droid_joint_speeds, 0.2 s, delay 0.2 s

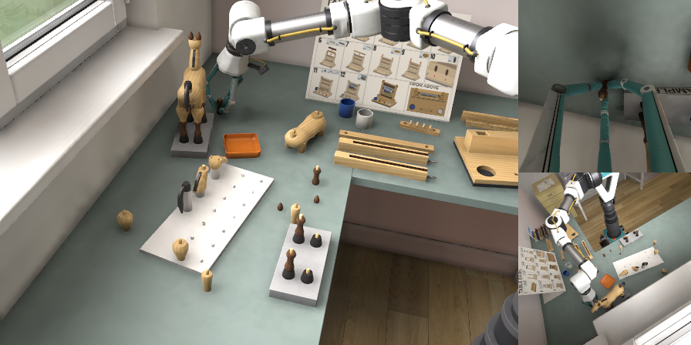R joints 95 50 -104 64 81 -63 -48, 772 -544 765, 27 -16 -95, 41 91 -4, 12, tips 0 -12 199, 11 6 199, -11 6 200. Torso joints 248. Base. Camera 366 727 1535, 17 -78 -60, -97 -25 5

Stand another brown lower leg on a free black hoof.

[0.00, 0.00, 0.00, 0.00, 0.00, 0.00, 0.00, 0.96, 0.000, 0.006, -0.002, -0.006, -0.004, -0.003, 0.006, -0.003, -0.003, 0.000, 0.000, 0.000, 0.00]
